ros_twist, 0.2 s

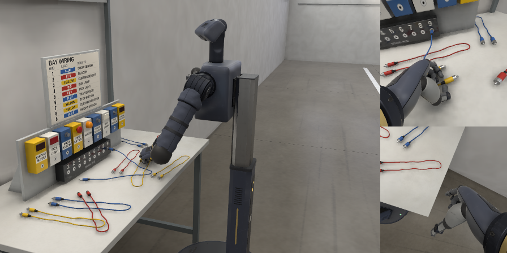R 314 -490 208, -50 21 -84, 84 -11 -53, 72, tips 15 -12 123, 15 106 124, 6 43 74, -10 40 67, -22 39 60. L 405 11 1, 8 -46 -88, -99 -17 0, 11, tips 18 -28 106, 18 -65 108, 7 -44 74, -10 -41 66, -21 -39 59. Base. Camera -435 1806 803, 31 -91 -29, -95 -33 2

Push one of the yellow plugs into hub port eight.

right_twist: {linear: {x: 0.000, y: 0.000, z: 0.000}, angular: {x: 0.00, y: 0.00, z: 0.00}}
right_gripper: {position: 0.072}
right_thumb: {thumb_x: 0.000, thumb_y: 0.000, thumb_z: 0.000}
right_index: {index_x: 0.000, index_y: 0.000, index_z: 0.000}
right_middle: {middle_x: 0.000, middle_y: 0.000, middle_z: 0.000}
right_ring: {ring_x: 0.000, ring_y: 0.000, ring_z: 0.000}
right_little: {little_x: 0.000, little_y: 0.000, little_z: 0.000}
left_twist: {linear: {x: -0.001, y: -0.038, z: 0.017}, angular: {x: 0.00, y: 0.00, z: 0.35}}
left_gripper: {position: 0.011}
left_thumb: {thumb_x: 0.000, thumb_y: 0.000, thumb_z: 0.000}
left_index: {index_x: 0.000, index_y: 0.000, index_z: 0.000}
left_middle: {middle_x: 0.000, middle_y: 0.000, middle_z: 0.000}
left_ring: {ring_x: 0.000, ring_y: 0.000, ring_z: 0.000}
left_little: {little_x: 0.000, little_y: 0.000, little_z: 0.000}
cmd_vel: {linear: {x: 0.000, y: 0.000}, angular: {z: 0.00}}
